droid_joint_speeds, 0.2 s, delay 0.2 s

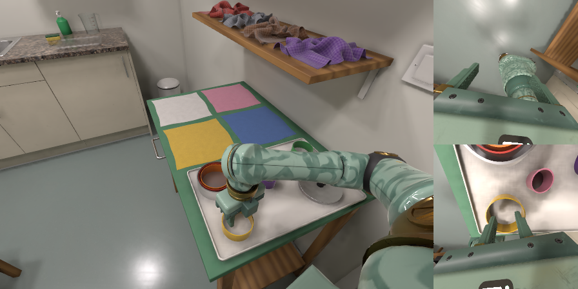R joints 37 54 -50 131 102 -124 106, 335 -241 873, -1 0 -100, -1 -100 0, 39. L joints 65 59 -77 138 105 -112 113, 321 218 914, 1 -1 -100, 0 -100 1, 110. Torso joints 334. Base. Head -33 42. Camera 138 -45 1377, 62 -40 -67, -54 -84 0

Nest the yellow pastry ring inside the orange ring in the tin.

[-0.06, -0.02, 0.00, -0.05, -0.11, 0.07, -0.08, 0.69, 0.00, 0.00, 0.00, 0.00, 0.00, 0.00, 0.00, 0.00, 0.000, 0.000, 0.000, 0.00, 0.00, 0.00]
